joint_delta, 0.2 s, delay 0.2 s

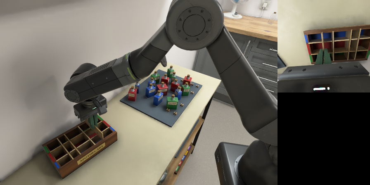R joints 2 54 66 0 59 -146, 667 -89 90, 1 -1 -100, 59 81 0, 3. Torso joints 470. Base. Camera 432 375 638, 10 -79 -61, -99 -16 4

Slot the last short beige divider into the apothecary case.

R501517503500480500497 B500500500
